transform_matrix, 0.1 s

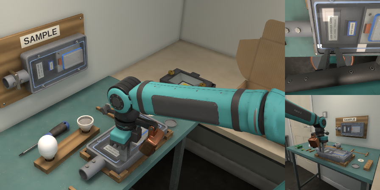R 361 137 59, 0 0 -100, 56 -83 0, 18. Camera -263 468 751, 71 -43 -55, -49 -87 5
matrix: 0.825 0.565 -0.001 0.361 0.565 -0.825 -0.004 0.137 -0.003 0.003 -1.000 0.059; gripper: 0.018

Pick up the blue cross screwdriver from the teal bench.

matrix: 0.766 0.642 -0.004 0.366 0.642 -0.766 -0.007 0.140 -0.008 0.002 -1.000 0.076
